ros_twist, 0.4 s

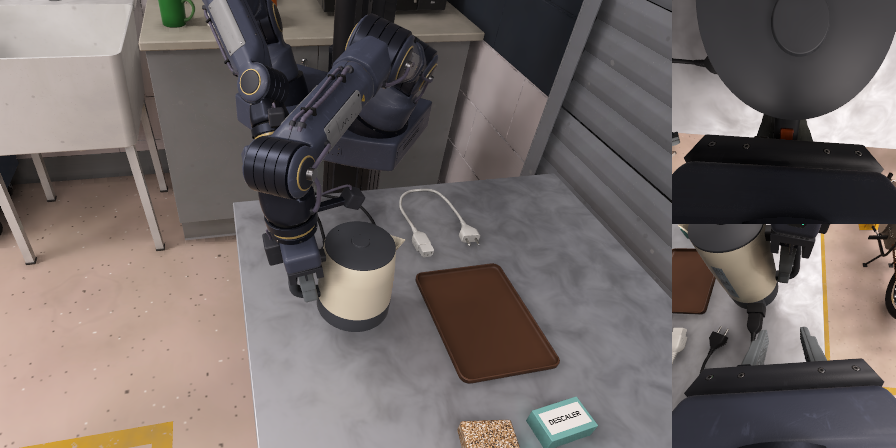R 550 192 108, 50 51 -70, 73 -68 2, 46. L 654 292 84, -11 13 -99, 76 65 1, 20. Camera 1094 533 648, -69 -32 -66, -46 89 5

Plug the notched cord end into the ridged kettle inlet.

right_twist: {linear: {x: 0.040, y: -0.079, z: 0.056}, angular: {x: 0.00, y: 0.00, z: 0.00}}
right_gripper: {position: 0.046}
left_twist: {linear: {x: 0.043, y: -0.019, z: 0.012}, angular: {x: 0.00, y: 0.01, z: -0.60}}
left_gripper: {position: 0.000}
